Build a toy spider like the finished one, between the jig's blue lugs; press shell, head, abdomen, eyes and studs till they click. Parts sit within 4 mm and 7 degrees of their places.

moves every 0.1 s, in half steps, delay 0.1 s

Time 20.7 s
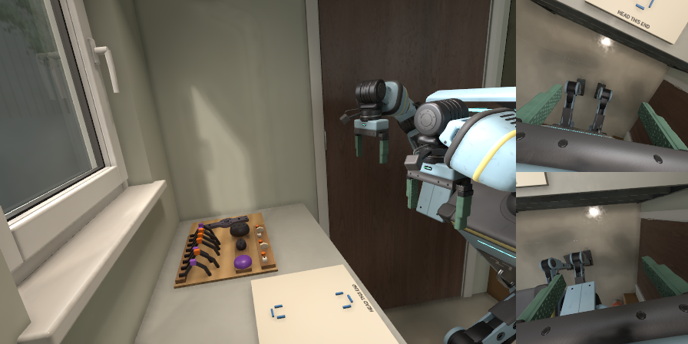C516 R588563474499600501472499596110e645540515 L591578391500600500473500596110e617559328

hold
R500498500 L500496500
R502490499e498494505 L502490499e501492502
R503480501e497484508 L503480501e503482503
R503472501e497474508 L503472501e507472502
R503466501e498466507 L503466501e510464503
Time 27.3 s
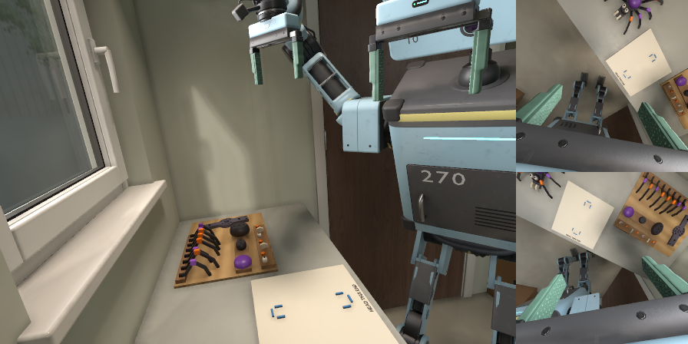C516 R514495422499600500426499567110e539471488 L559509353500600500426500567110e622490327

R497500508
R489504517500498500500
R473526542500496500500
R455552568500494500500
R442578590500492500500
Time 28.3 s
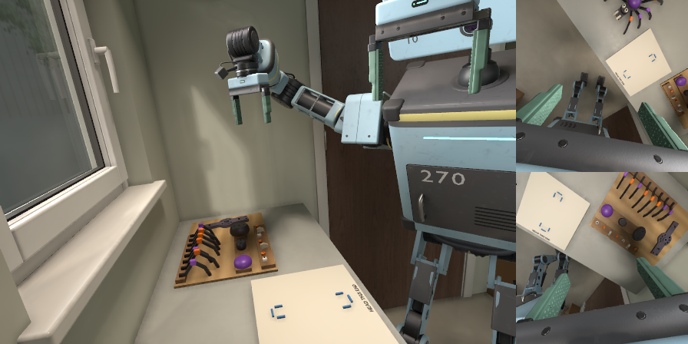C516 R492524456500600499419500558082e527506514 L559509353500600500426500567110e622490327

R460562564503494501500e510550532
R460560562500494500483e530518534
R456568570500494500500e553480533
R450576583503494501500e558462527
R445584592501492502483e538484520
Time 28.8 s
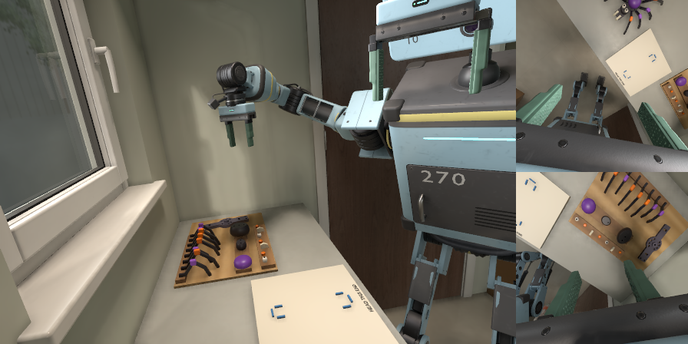C516 R480543475500600500415500553062e536509523 L559509353500600500426500567110e622490327

R436594601501492502500
R432604607501490502492
R430606608500490500500
R430604608500490500500
R431604605503490501500
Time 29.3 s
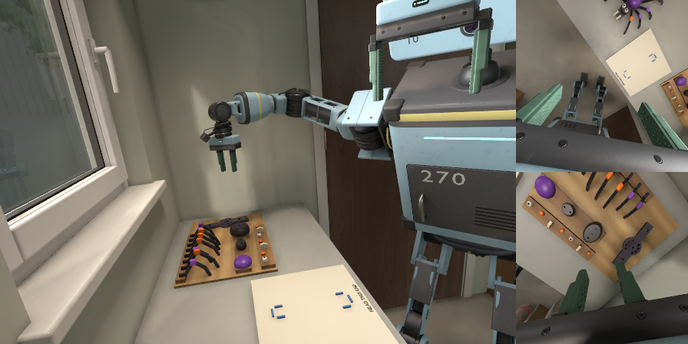C516 R461571503501600499411501545040e535515524 L559509353500600500426500567110e622490327

R438604596503492501500
R452606576501494502500
R468606551501496502500
R484604525
R495602508
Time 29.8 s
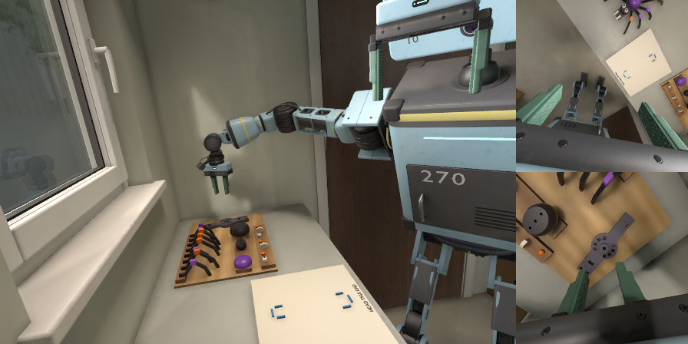C516 R450601521501600499408501540040e524527519 L559509354500600500426500567110e622490327

R499598503
R500582500501500502500
R500552500
R500526500
R500508500
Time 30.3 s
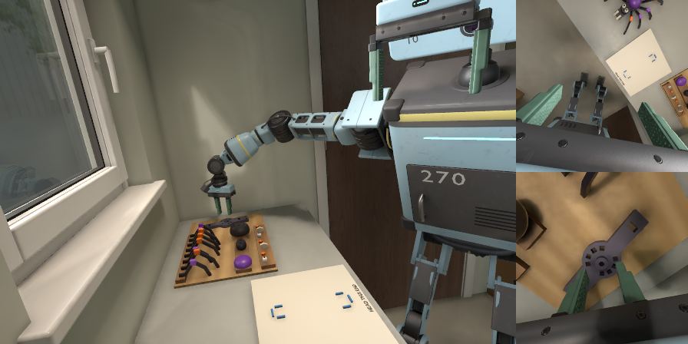C516 R450619521500600500408500540040e520534515 L559509353500600500426500567110e622490327

hold
hold
R499514498
R501526497500502500500
R502536499
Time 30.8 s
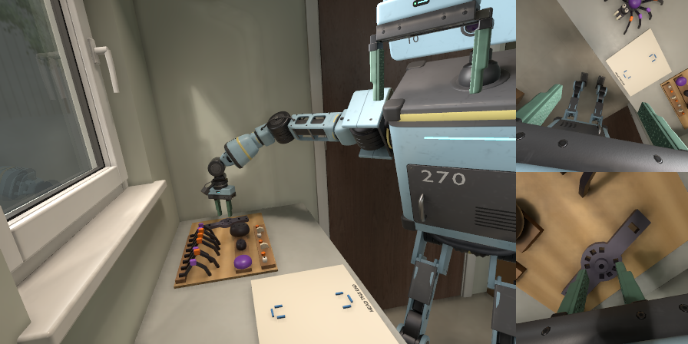C516 R450622521500600500408500540040e520535515 L559509353500600500426500567110e622490327

R501536502
R500524500
hold
hold
hold
R500500500500500500475
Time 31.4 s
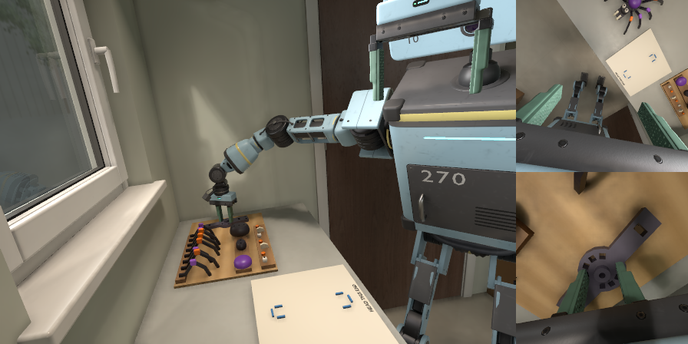C516 R450627521500600500408500540040e518537513 L559509353500600500426500567110e622490327

hold
hold
hold
R500498500
R500488500
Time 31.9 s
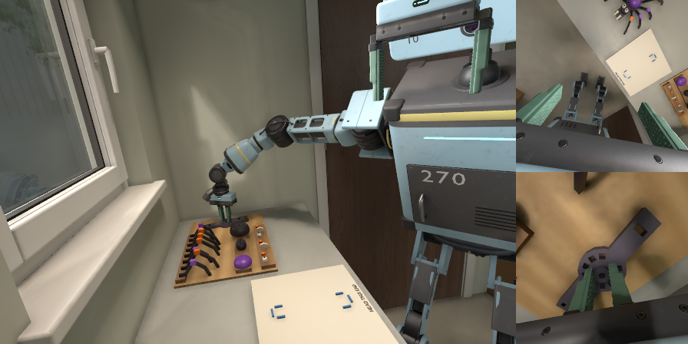C516 R450627521500600500408500540021e518537513 L559509353500600500426500567110e622490327

R501470497500500500492
R503442490
R510422481
R525434454500502500500
R540460425
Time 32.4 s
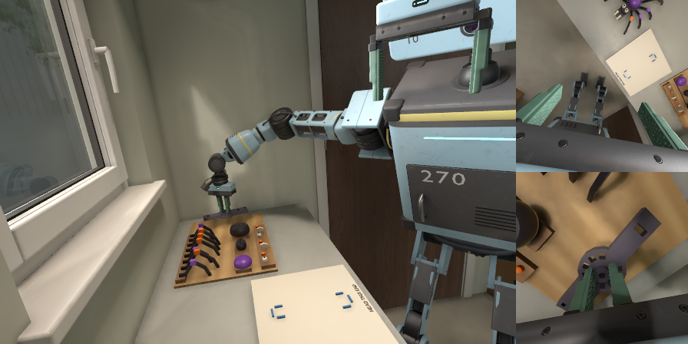C516 R453613516499600500409500541021e524528519 L559509354500600500426500567110e622490327

R549482404499502498500e529470519
R556496395499504498500e518484513
R558500388
R559500385497502499500
R560500387497504499500
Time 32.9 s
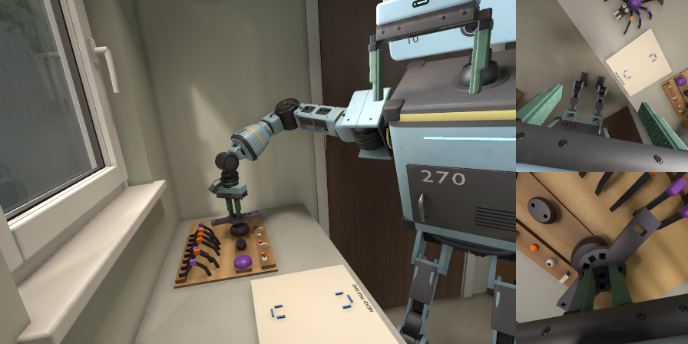C516 R468610487500600500410500543021e528522521 L559509353500600500426500567110e622490327

R560500387
R560500387500504500500
R560500387
R560500387499504498500
R559500390
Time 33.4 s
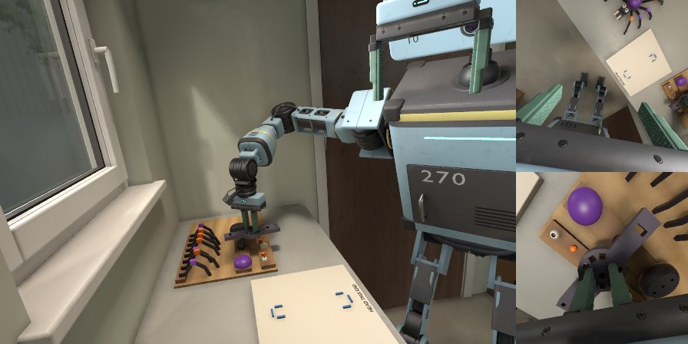C516 R485610455499600500411499546021e522528517 L559509353500600500426500567110e622490327

R559500390499504498500
R560500387
R560500387500502500500
R558500388500504500500e454576419
R560500387e456570408
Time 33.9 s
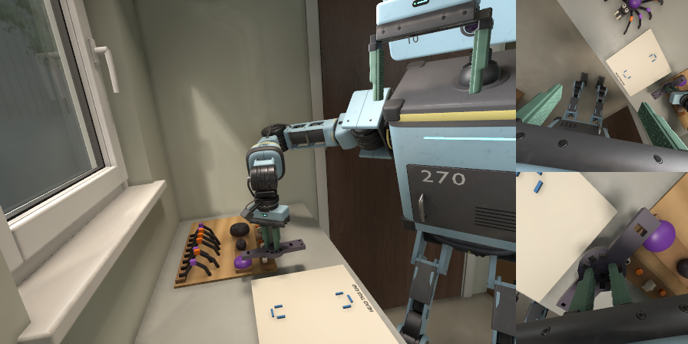C516 R501611425500600500413500549021e510547500 L559509353500600500426500567110e622490327

R558500388500502500500
R559504390500504500500
R556512395
R546534414
R535552435497502499500
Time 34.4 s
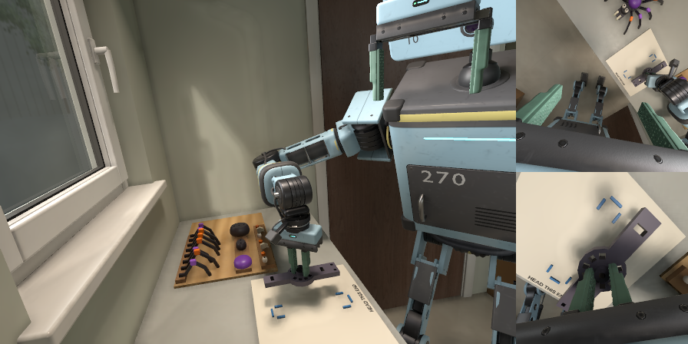C516 R516614396500600501414499551021e503564471 L559509353500600500426500567110e622490327

R522550462
R510534486
R503516497
R500504500
hold
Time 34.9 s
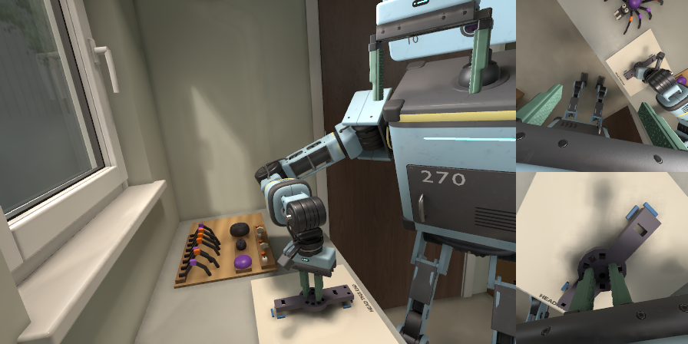C516 R519622390500600499414500552021e505569466 L559509353500600500426500567110e622490327

hold
R498502501
R496504500501500502500
R495508498
R494508496
R497508497
R500508500500502500500
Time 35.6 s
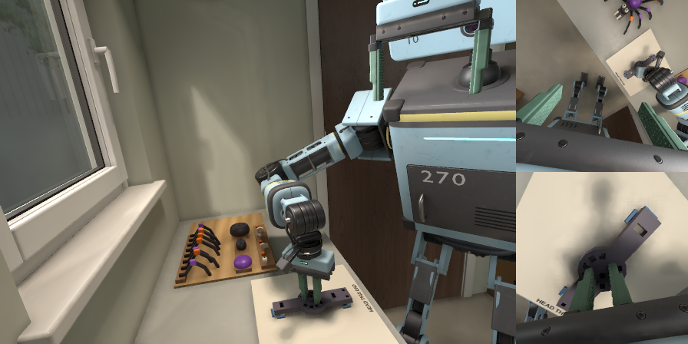C516 R518624390499600500414500552021e505570466 L559509353500600500426500567110e622490327

R500508500
R500506500
R500506500
R500506500
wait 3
R501502502503500497500
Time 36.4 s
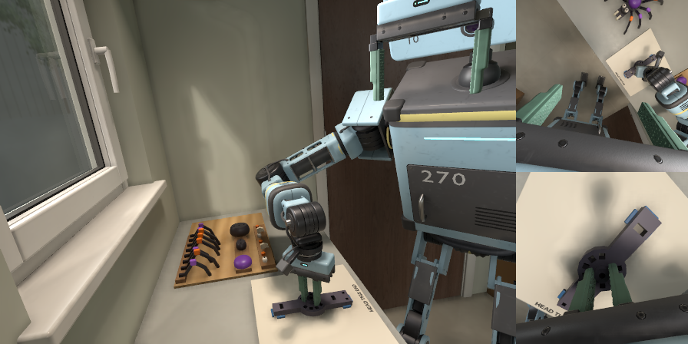C516 R517625390499600500415499553021e505570466 L559509353500600500426500567110e622490327

R503500501505502496500
R503500501506502498500
R500500500
hold
R500502500
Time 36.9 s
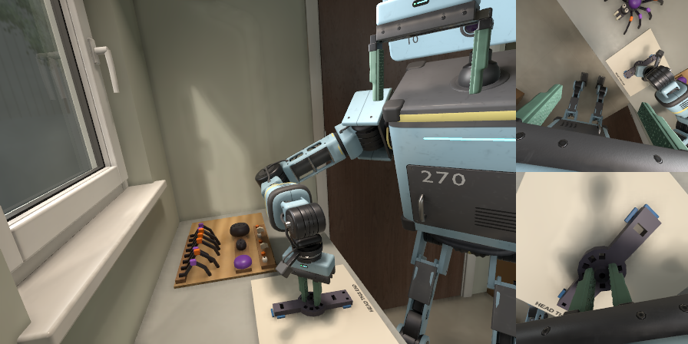C516 R518625390500600503415498553021e505571464 L559509353500600500426500567110e622490327

R499504498
R499504498
hold
hold
R500502500500500500513
Re498492501
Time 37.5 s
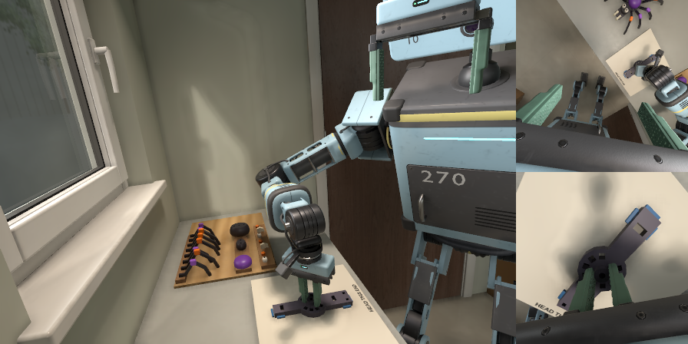C516 R518626390500600502415499553021e505571464 L559509353500600500426500567110e622490327

R500500500
R500500500
R500496500
R500484500
R496464501
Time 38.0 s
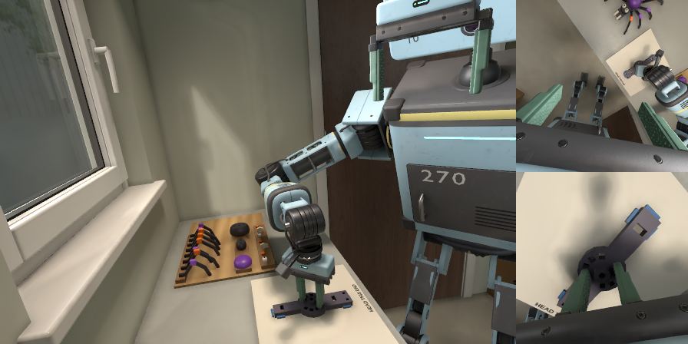C516 R518625390500600503415499553034e505569464 L559509353500600500426500567110e622490327

R490434508500502500500
R477418519500508500500
R453430539500516500500
R428454559500522500500
R414480573500526500500
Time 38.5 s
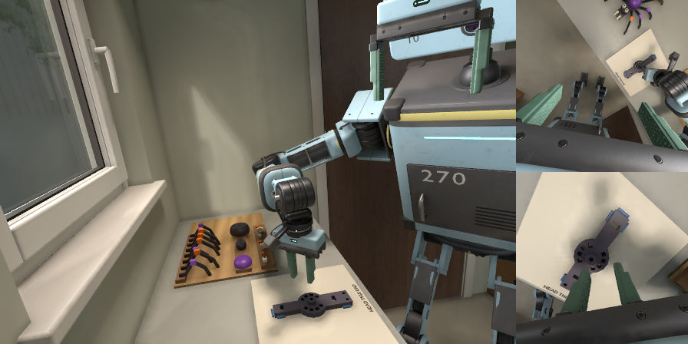C516 R510608396500600502420499560034e503560474 L559509353500600500426500567110e622490327

R407496581500530500497
R401500583500530500500
R403500582500530500500
R403500582499532503500
R401500583499532503495
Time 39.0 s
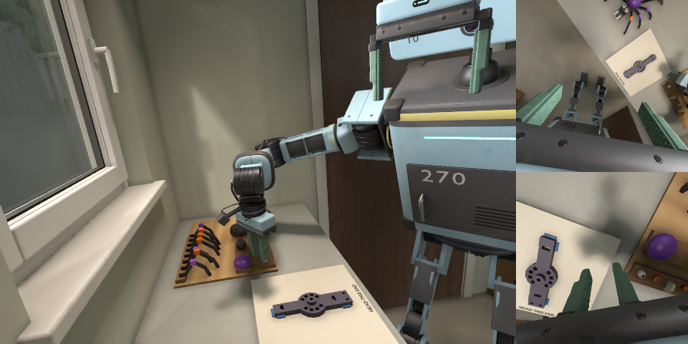C516 R484606419501600501440500580031e507551493 L559509353500600500426500567110e622490327

R402502585500530500500
R402502585500530500500
R403500582501530502500e505484513
R403500582501530502500e501490504
R403500582501530502500e494500490
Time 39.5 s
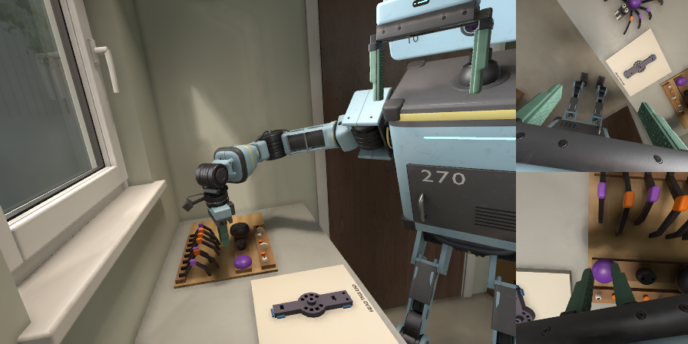C516 R457606442501600500467500594026e508546498 L559509353500600500426500567110e622490327

R409502575501528502500
R425502563501524502500
R447504546501518502500
R471510524501510502500
R488516507
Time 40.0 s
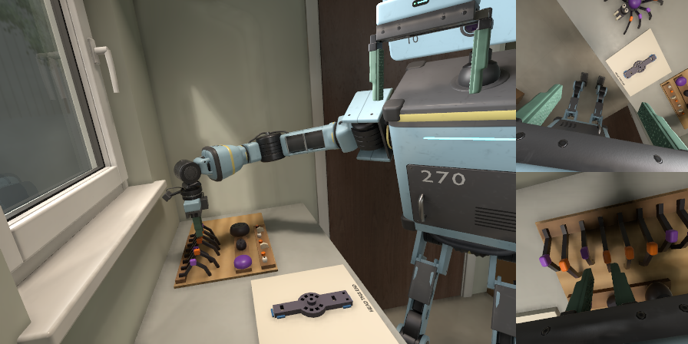C516 R437607460501600499489501599026e506549492 L559509353500600500426500567110e622490327

hold
hold
hold
R500514500
R500528500
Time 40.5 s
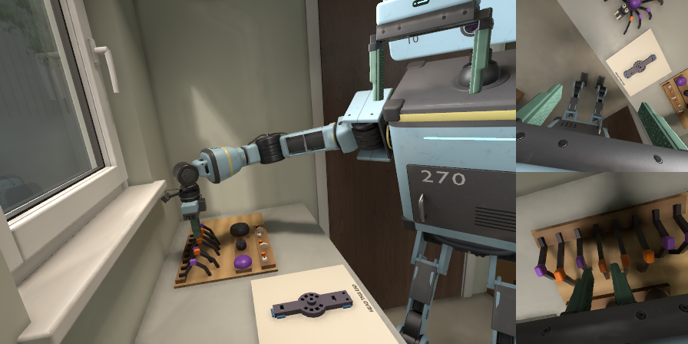C516 R436609460500600500489500599026e506549492 L559509353500600500426500567110e622490327

R502538499
R503538501
R500524500
R500508500500500500482
hold
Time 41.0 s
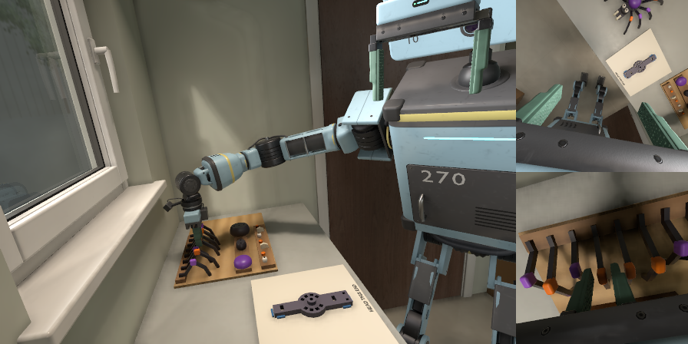C516 R436617460500600500489500599026e506552491 L559509353500600500426500567110e622490327

hold
hold
R500498500
R500488500500500500495
R500472500
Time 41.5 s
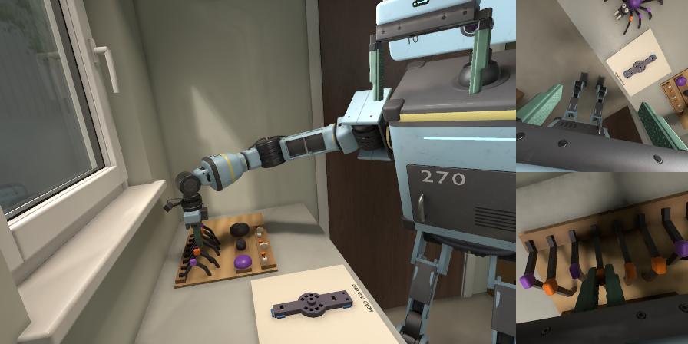C516 R436616460500600500489500599011e506552491 L559509353500600500426500567110e622490327

R501444497
R507418495
R526416484500494500500
R551430470500490500500
R575458456500484500500
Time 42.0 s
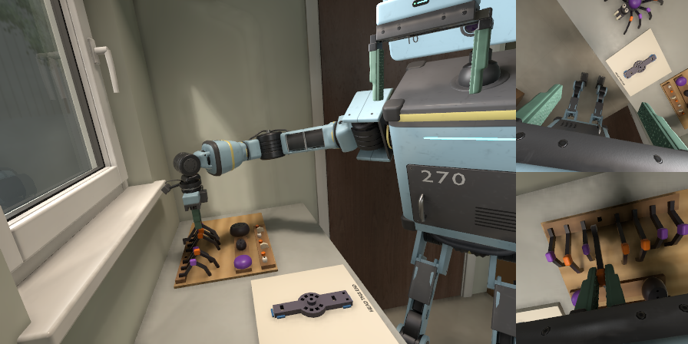C516 R442597456499600500485500599011e508545497 L559509353500600500426500567110e622490327

R595484447499480498500
R605498439499478498500
R609500437499478498500
R609502437499478498500
R609502437499478496500
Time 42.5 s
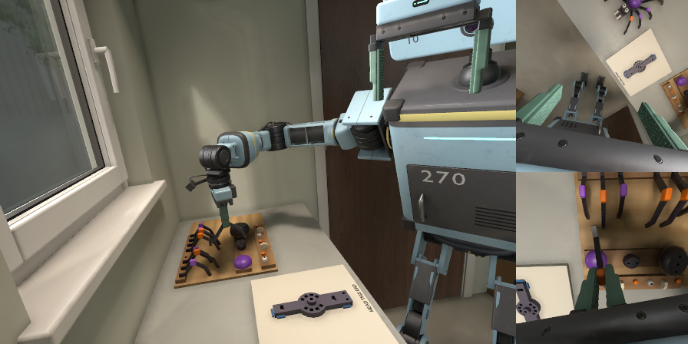C516 R470595440499600501465499594011e512540505 L559509353500600500426500567110e622490327

R609502437499476496500
R608500435499476498500
R608500435499478498500e484514476
R608500435499478498500
R606500436499478498500
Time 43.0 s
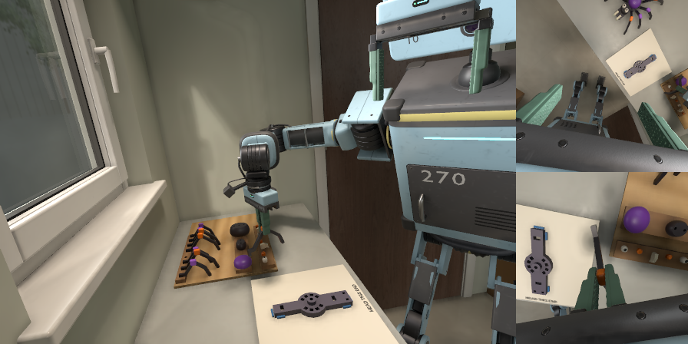C516 R499595423499600500446499584011e509544499 L559509353500600500426500567110e622490327

R609504437499476498500
R605516439499478498500
R600532443499480498500
R583554453500482500500
R562568466500486500500
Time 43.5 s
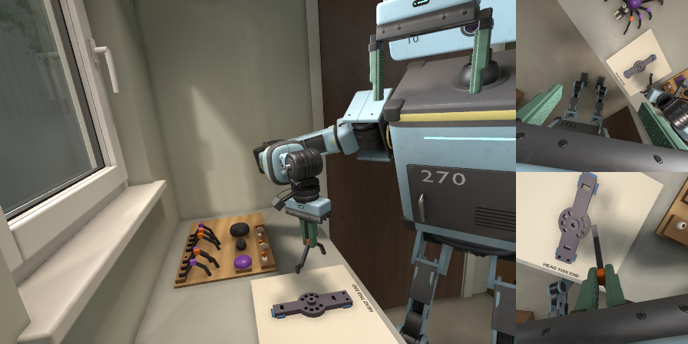C516 R526602407499600500430499571011e503558480 L559509353500600500426500567110e622490327

R535556480499492498500
R514532492
R504514499
hold
hold
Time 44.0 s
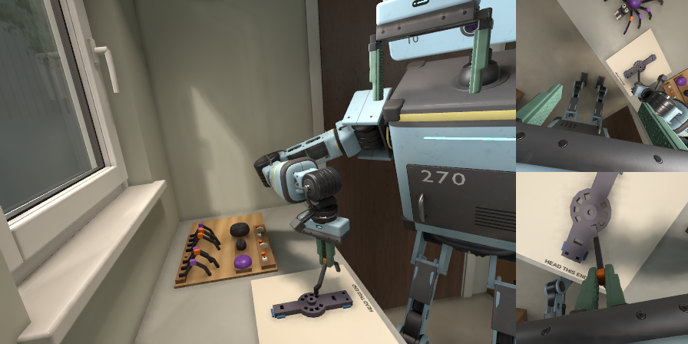C516 R531611405500600500428500569011e504564476 L559509353500600500426500567110e622490327

R500500500
R500504500
R502508499501500502500
R502510499
R500510500
R500510500
R500510500
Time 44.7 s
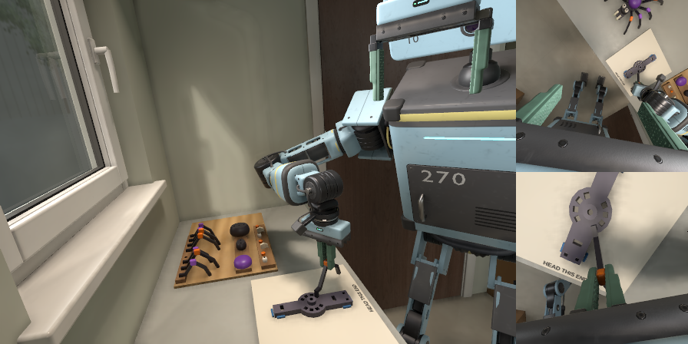C516 R532613404499600500428499569011e505565476 L559509353500600500426500567110e622490327

R500512500
R500510500
R500508500
hold
hold
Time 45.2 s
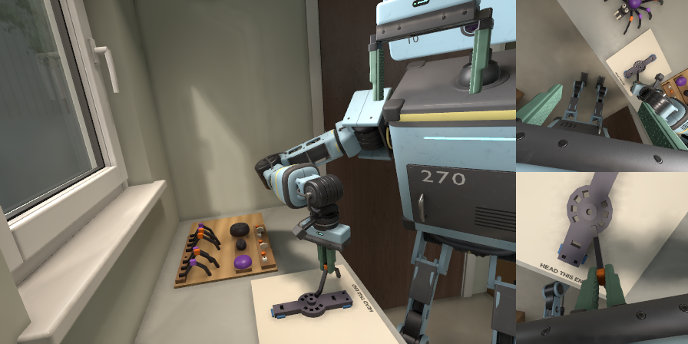C516 R531615404499600500428499569011e505566476 L559509353500600500426500567110e622490327

hold
R500502500500500500511
R500498500
R502484499
R500470500
R498462501e492478497
